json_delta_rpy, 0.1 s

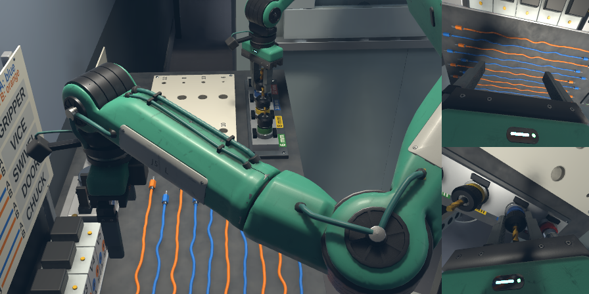R 380 -416 936, 1 1 -100, 63 -77 0, 37. L 619 296 1117, 0 0 -100, 0 -100 0, 110. Base. Camera 456 890 1676, 2 -81 -59, -100 -1 -2

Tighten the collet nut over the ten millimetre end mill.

{"right": {"position": {"x": 0.4, "y": -0.4, "z": -0.1}, "rotation": {"roll": 0.0, "pitch": 0.1, "yaw": -11.8}, "grip": 0.23}}
